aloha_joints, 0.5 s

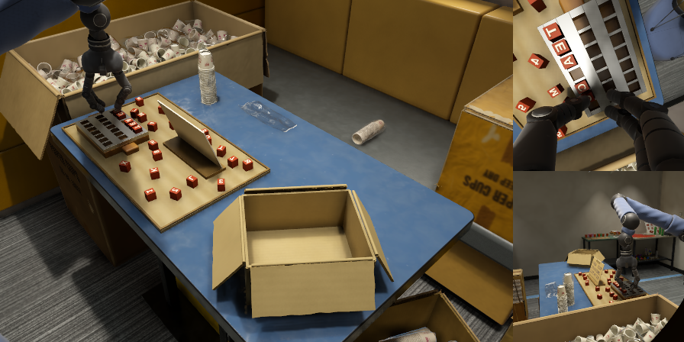R joints -38 121 32 113 -69 22 22, 646 -489 831, -3 7 -100, -38 92 7, 25, tips 0 -26 178, 15 22 178, -15 22 178. Torso joints 485. Base. Camera -432 -1117 1492, 77 13 -62, 16 -99 0
[-0.667, 2.115, 0.553, 1.969, -1.204, 0.376, 0.388, 0.17, 0.000, -0.026, 0.178, 0.015, 0.022, 0.178, -0.015, 0.022, 0.178, 0.485, 0.000, 0.000, 0.000]

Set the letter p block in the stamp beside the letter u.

[-0.597, 2.129, 0.430, 1.891, -1.212, 0.401, 0.078, 0.15, 0.000, -0.025, 0.177, 0.015, 0.022, 0.178, -0.015, 0.022, 0.177, 0.484, 0.000, 0.000, 0.000]
